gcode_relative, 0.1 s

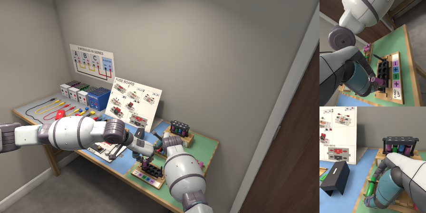R 819 115 892, -2 59 -81, 100 2 -1, 38, tips 21 17 153, 22 97 155, 8 54 85. L 653 80 943, 27 12 -95, -52 85 -4, 5, tips 22 -39 153, 24 -72 155, 9 -56 79. Base. Camera 144 -287 1622, 75 44 -50, 52 -85 4

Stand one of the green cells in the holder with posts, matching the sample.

T1 G91 G1 X0.0 Y0.0 Z0.0 A0.0 B0.0 C0.0 S23.6
T1 M100 (middle) 0.5 0.1 -2.0
T2 G91 G1 X-0.4 Y0.0 Z-0.3 A0.0 B0.0 C0.0 S0.0
